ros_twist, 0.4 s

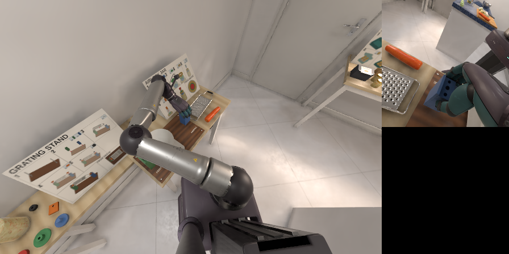R 528 132 150, 15 -14 -98, -66 -75 0, 40, tips 15 20 124, 21 75 125, 4 75 126, -13 75 122, -28 71 109. Base. Camera 12 149 778, 53 -6 -84, -10 -99 0

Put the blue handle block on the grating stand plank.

twist: {linear: {x: 0.000, y: -0.001, z: -0.049}, angular: {x: 0.00, y: 0.00, z: 0.00}}
gripper: {position: 0.026}
thumb: {thumb_x: 0.000, thumb_y: 0.000, thumb_z: 0.000}
index: {index_x: 0.000, index_y: 0.000, index_z: 0.000}
middle: {middle_x: 0.000, middle_y: 0.000, middle_z: 0.000}
ring: {ring_x: 0.000, ring_y: 0.000, ring_z: 0.000}
little: {little_x: 0.000, little_y: 0.000, little_z: 0.000}
cmd_vel: {linear: {x: 0.000, y: 0.000}, angular: {z: 0.000}}
